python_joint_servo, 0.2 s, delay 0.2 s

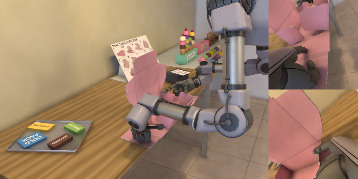R joints -20 15 106 87 -49 9, 360 -128 859, -2 98 -21, 98 -2 -18, 78, tips 24 -17 121, 26 110 123, 5 40 64, -11 38 58, -26 32 59. L joints -17 18 109 48 -72 -60, 329 260 770, 0 0 -100, -48 88 0, 0, tips 33 -75 91, 30 -140 101, 5 -40 64, -11 -37 59, -27 -36 55. Torso joints 518. Base. Camera -138 1013 1387, 52 -77 -37, -84 -53 -6
right.servo_j([-0.347, 0.268, 1.847, 1.523, -0.861, 0.154])
right.gripper.move(0.078)
right.move_thumb(0.024, -0.017, 0.121)
right.move_index(0.026, 0.110, 0.123)
right.move_middle(0.005, 0.040, 0.064)
right.move_ring(-0.011, 0.038, 0.058)
right.move_little(-0.026, 0.032, 0.059)
left.servo_j([-0.288, 0.308, 1.904, 0.842, -1.250, -1.051])
left.gripper.move(0.000)
left.move_thumb(0.033, -0.075, 0.091)
left.move_index(0.030, -0.140, 0.101)
left.move_middle(0.005, -0.040, 0.064)
left.move_ring(-0.011, -0.037, 0.059)
left.move_little(-0.027, -0.036, 0.055)
torso.move(0.518)
base.move(0.000, 0.000, 0.000)

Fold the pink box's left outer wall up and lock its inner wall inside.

right.servo_j([-0.363, 0.275, 1.809, 1.609, -0.841, 0.021])
right.gripper.move(0.080)
right.move_thumb(0.024, -0.018, 0.121)
right.move_index(0.028, 0.118, 0.118)
right.move_little(-0.027, 0.035, 0.055)
left.servo_j([-0.289, 0.304, 1.903, 0.819, -1.258, -1.049])
left.move_index(0.029, -0.131, 0.109)
